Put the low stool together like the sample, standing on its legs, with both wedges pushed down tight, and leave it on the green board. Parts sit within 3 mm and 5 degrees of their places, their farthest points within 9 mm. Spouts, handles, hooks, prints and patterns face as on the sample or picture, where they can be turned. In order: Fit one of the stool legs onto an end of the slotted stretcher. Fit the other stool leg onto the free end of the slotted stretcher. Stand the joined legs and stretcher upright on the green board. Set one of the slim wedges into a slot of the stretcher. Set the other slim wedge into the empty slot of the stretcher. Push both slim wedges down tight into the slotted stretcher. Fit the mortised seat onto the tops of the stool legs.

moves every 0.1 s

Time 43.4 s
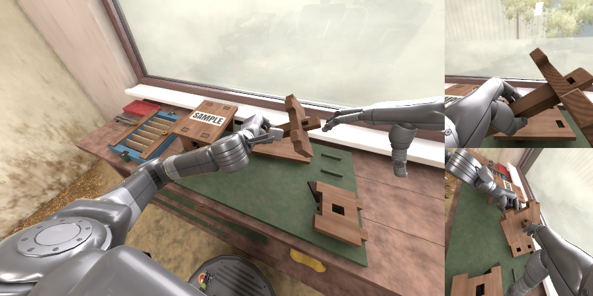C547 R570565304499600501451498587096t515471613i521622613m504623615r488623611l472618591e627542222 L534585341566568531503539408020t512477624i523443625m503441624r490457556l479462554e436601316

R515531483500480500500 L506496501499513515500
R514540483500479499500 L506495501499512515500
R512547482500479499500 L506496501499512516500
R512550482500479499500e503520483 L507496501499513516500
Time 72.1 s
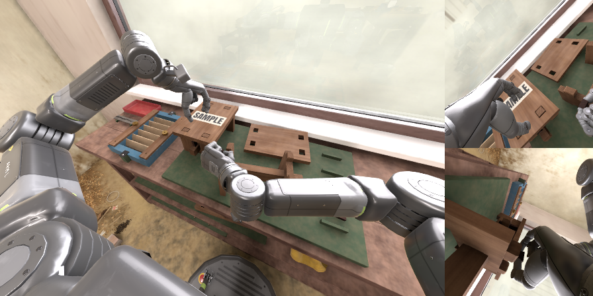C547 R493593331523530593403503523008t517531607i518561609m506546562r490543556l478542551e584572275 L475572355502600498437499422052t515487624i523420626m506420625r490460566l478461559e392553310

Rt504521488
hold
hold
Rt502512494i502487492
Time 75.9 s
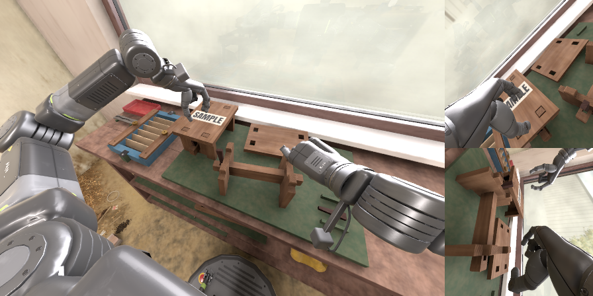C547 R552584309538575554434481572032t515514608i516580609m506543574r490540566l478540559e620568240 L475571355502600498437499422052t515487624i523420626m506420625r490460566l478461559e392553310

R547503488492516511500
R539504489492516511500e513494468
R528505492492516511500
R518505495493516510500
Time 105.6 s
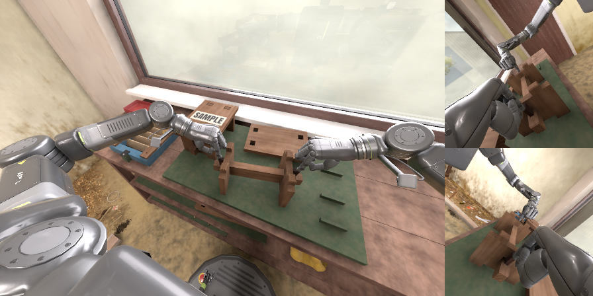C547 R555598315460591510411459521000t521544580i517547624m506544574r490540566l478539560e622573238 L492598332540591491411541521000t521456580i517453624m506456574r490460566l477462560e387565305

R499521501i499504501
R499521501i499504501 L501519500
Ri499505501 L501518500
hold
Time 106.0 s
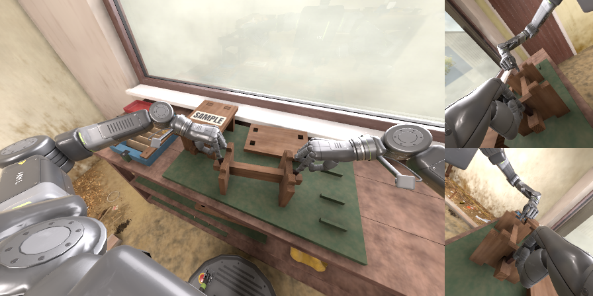C547 R555599315460591510411459521000t521544580i517548624m506544574r490540566l478539560e621573238 L492598332540591491411541521000t521456580i517453624m506456574r490460566l477462560e387565305

Ri499506501
Ri499506501
Ri499507501
R499515501i499508502 L501515499
R499511500i498508502 L502510499
R499502499i498508502 L502502499i500498501
R499491499i498508502 L502490498
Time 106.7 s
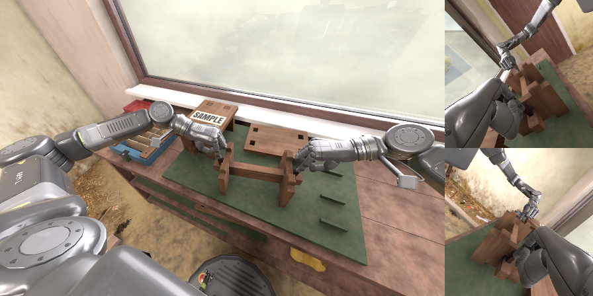C547 R555599315461592510411460522000t521544580i517549625m506544574r490540566l478539560e621573237 L491598331539592491411540521000t521456580i517454624m506456574r490460566l477462560e387565304

R499481498i498509502e503487500 L501480498
R500474498i500502500 L500474498
R501480497i501496499 L500481498i500501500
R500490498i501495499 L500490498
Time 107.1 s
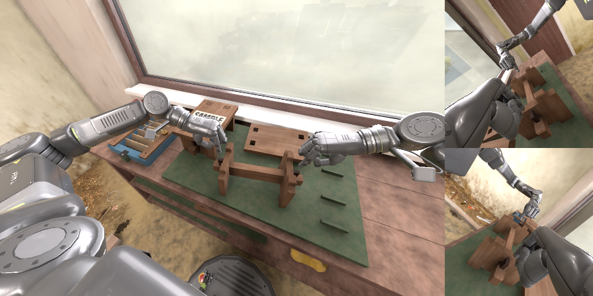C547 R555590313462592509410461521000t521544580i517550625m506544574r490540566l478539560e622568236 L491590330538592491411539522000t521456580i517452625m506456574r490460566l477462560e386563304

hold
hold
hold
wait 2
R501501499 L500501499
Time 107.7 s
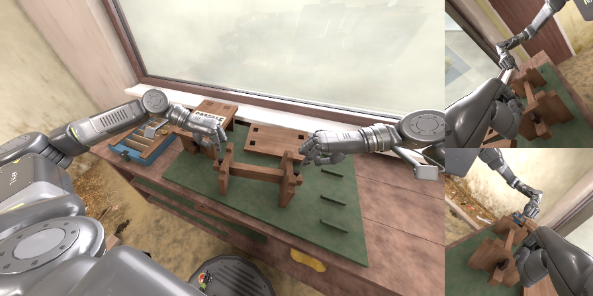C547 R555590313462592509411461521000t521544580i517548625m506544574r490540566l478539560e622568236 L491589330538592490411539522000t521456580i518453624m506456574r490460566l477462560e386563304

hold
hold
hold
Li500499500
Lt500500508i499491503m500500504r500500501
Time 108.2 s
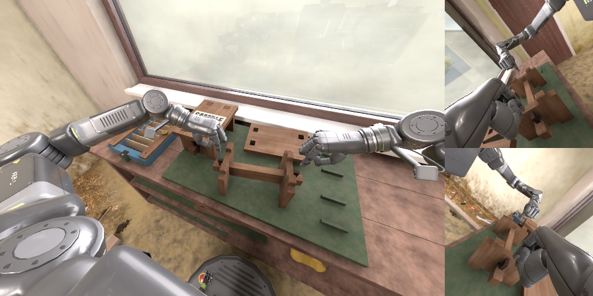C547 R555590313462592509411461522000t521544580i517548625m506544574r490540566l478539560e622568236 L491590330538592490411539522000t521456580i518453624m506456574r490460566l477462560e386563303

Lt498508529i499472505m500499520r500502513l501501505
Lt496532542i501454502m498472543r499493537l501499526
Lt495551533i503456498m498446544r498456553l497475546
Lt497545514i504473496m499448527r498439541l493445539
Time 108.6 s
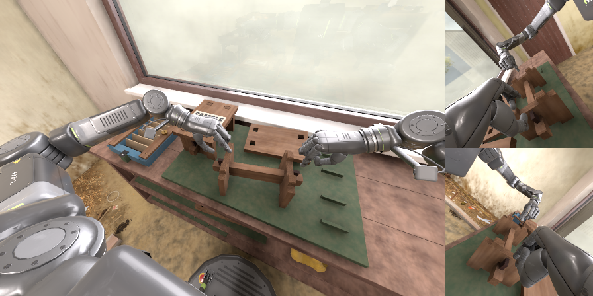C547 R555590313462592509411461522000t521544580i517548625m506544574r490540566l478539560e622568236 L491590330538592490411539522048t517484623i518410628m504432618r489451606l478460589e386563303

Lt498528500i503484496m500463507r499449516l494440516
Lm500483500r500476500l498463498
Lr500487498l501486495
Ll501492496
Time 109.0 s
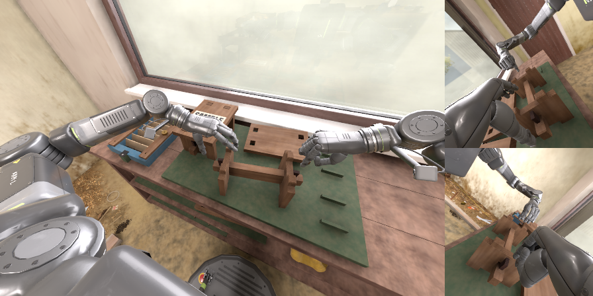C547 R555590313462592509411461522000t521544580i517548625m506544574r490540566l478539560e622568236 L491590330538592490411539522096t515512623i521394624m504394625r488399623l472401605e386563303

Ll500494497
Rt500500508i499508502m500500504r500500501 Lr500498499
Rt498492529i499527504m500501520r500498513l500498505
Rt496467542i501544502m498522541r499507537l500501527
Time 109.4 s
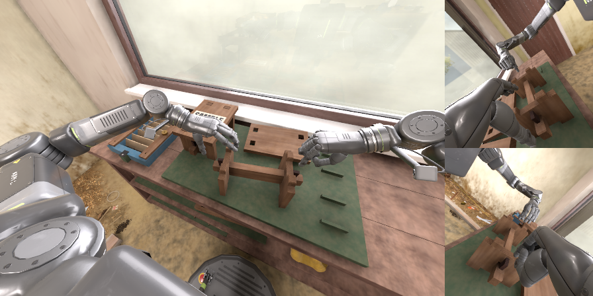C547 R555590313462592509411461522000t520544591i516558627m506543581r490539570l478538561e622568236 L491590330538592490411539522096t515512623i521394624m504394625r488393622l472396602e386563303

Rt495449533i502542499m498555544r498544553l496525546
Rt497455514i505532495m499553528r498561540l493560538
Rt498473500m500538509r499551516l493560516
Rt499489498m500517500r500525500l499536497
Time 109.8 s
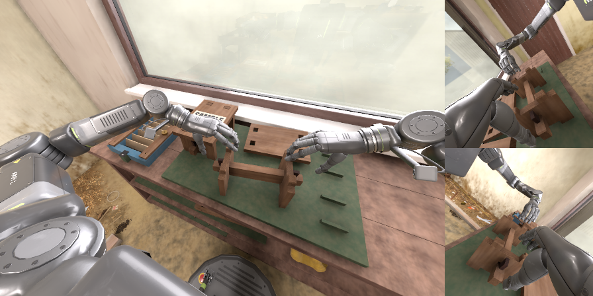C547 R555590313462592509411461522092t515493624i520601626m504598626r488594624l471589609e622568236 L491590330538592490411539522096t515512623i521394624m504394625r488393621l472396602e386563303

Rr500513498l501513495
Rm500504499l501507496
Rt500502501i500501500m500498500r500501499l500503499 L501499499t500498501i500503501m500503500r500503500l500502501
R501500500498502501500t500504501m500499500 L503497501499498501500t500496501i500502501m500501500r500504500l500503502
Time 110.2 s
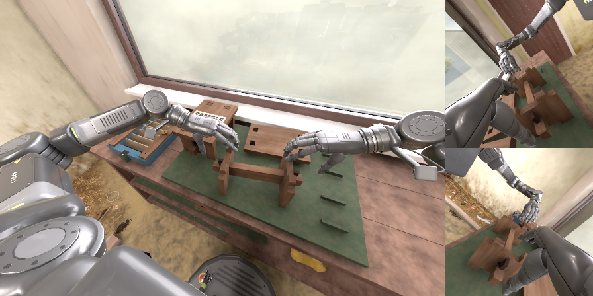C547 R555590313462592509411461522096t515488623i521602626m504605625r488605622l472603603e622568236 L491590330538592490411539522096t515512623i521395624m504394625r488394621l472396603e386563304

R502500502496505502500t501517504i500493502m500495501 L507495503497495501500t500483504i500509503m500505501
R504500505493509503500t500505501i500499500m500499500 L514491506494491501500t500496501i500503501m500501500e507498508
R507499508491513504500t500514502i500494501m500495500 L519487509492487501500t500487503i500507502m500504501
R508499509489515504500t500492498i500505499m500500499 L522485512491484502500t500507498i500496499m500500499
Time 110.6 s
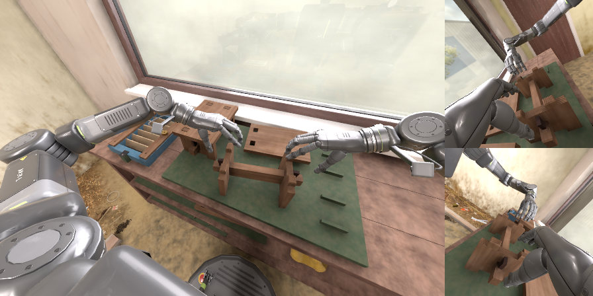C547 R556591316459591505415460535084t515500626i521596627m504602626r488603621l472600605e622568236 L496587332538592488408539508087t515502626i521401626m504398626r488397621l472399604e389563307

R508500510488515505500 L523485512490484502500t500507498
R507499510488515505500m500502500 L521486511490484502500
R507499510488516505500 L517488509490483502500
R507499510488516505500 L511493505490483502500
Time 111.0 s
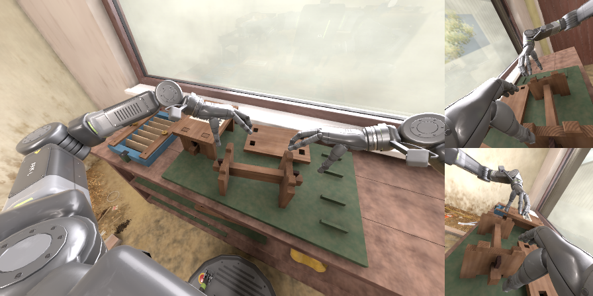C547 R559591320453588499429463559094t515492624i521600626m504602625r488603621l472600605e623567235 L505582337538591483408535481095t515508624i521398625m504398625r488397621l472399604e394562312

R507500509488516505500e502492499 L505496502490483502500
R507499509488515505500 L502498501490483502500
R508499509488516504500 L501498502490483502500
R508500510487516504500 L501500501490484502500
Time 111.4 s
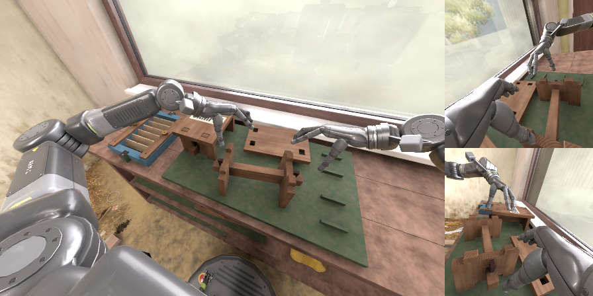C547 R561591324447584495446471579095t515492624i521600626m504602625r488603621l472600605e623564235 L506581338540589480415528456096t515508624i521398625m504398625r488397621l472399604e394560312

R508500510488516505500 L501499502490484502500
R507500510488515505500 L501499501490483502500
R507499509488515505500 L502499501490483502500
R507499509488515505500 L502499501490484502500
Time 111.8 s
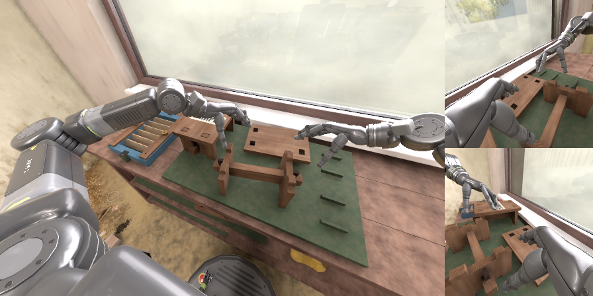C547 R564591328439579492467483593095t515492624i521600626m504602625r488603621l472600605e623562235 L507581339543587477427518434096t515508624i521398625m504398625r488397621l472399604e394559312

R508499509488516505500 L501499501489484502500
R508500509487516505500e500487502 L501500501489483502500
R507500509488516504500 L501499501490483502500
R507499509488516504500 L501499501490484502500e506494505
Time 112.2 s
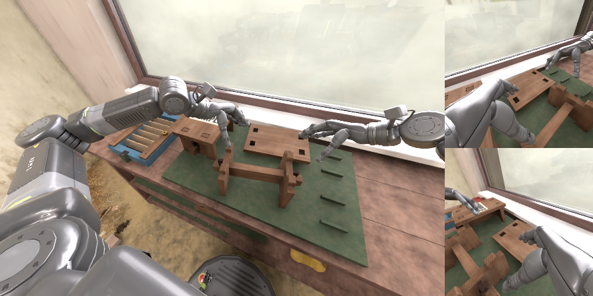C547 R567591333432573494489499599095t515492624i521600626m504602625r488603621l472600605e623557236 L507581340546585474444505417096t515508624i521398625m504398625r488397621l472399604e396558314

R507500509488516505500 L501499501490484502500
R507499509488515505500 L502499500490483502500
R507500509488515505500 L503499500490483502500
R507499509488516505500 L503499500490484502500
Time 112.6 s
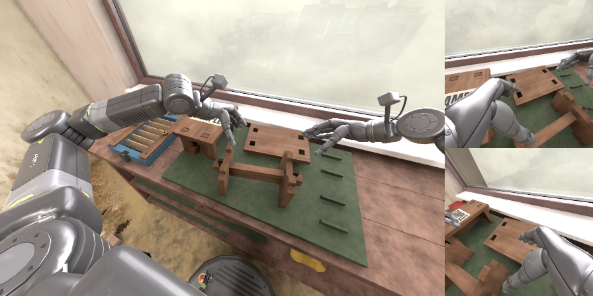C547 R570591336427568496508514599095t515492624i521600626m504602625r488603621l472600605e623553238 L508582341549583473463492408096t515508624i521398625m504398625r488397621l472399604e399557316

R507500508487516505500 L502499500490484502500
R507499508487516505500 L502499500490484503500
R507499509488515504500 L502499500490484503500
R506500508488515504500e494485510 L502499500490484502500
